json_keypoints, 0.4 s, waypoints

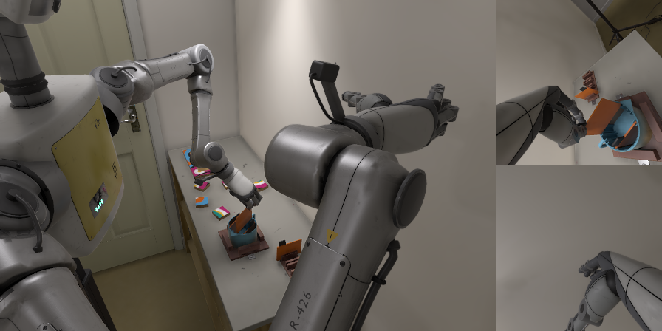R 645 -106 734, 24 97 -8, 97 -24 2, 104, tips 9 -10 133, 25 112 135, 7 113 135, -11 113 131. L 435 319 169, 23 35 -91, -73 68 8, 0, tips 18 -45 133, 24 -60 133, 4 -57 131, -12 -67 131. Camera 420 -551 917, 2 83 -56, 100 -4 -2
{"right": {"points": [616.2, -222.4, 743.3, 585.4, -91.4, 733.2, 705.4, -121.4, 735.3], "thumb": [8.8, -10.0, 133.1], "index": [24.9, 112.2, 134.9], "middle": [6.5, 112.7, 135.3], "ring": [-11.4, 113.1, 131.4]}, "left": {"points": [408.0, 277.4, 278.3, 427.8, 326.0, 169.9, 442.5, 312.5, 168.4], "thumb": [17.8, -45.3, 132.6], "index": [23.5, -59.6, 132.8], "middle": [4.0, -57.1, 131.2], "ring": [-11.5, -66.9, 131.3]}}

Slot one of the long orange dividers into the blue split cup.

{"right": {"points": [617.0, -222.7, 742.8, 586.2, -91.7, 732.7, 706.2, -121.7, 734.9]}, "left": {"points": [408.0, 277.5, 276.0, 427.9, 325.8, 167.5, 442.6, 312.3, 166.0], "thumb": [22.7, -70.3, 120.5], "index": [22.7, -46.9, 126.7], "middle": [5.1, -46.9, 125.3], "ring": [-11.3, -67.1, 131.3]}}
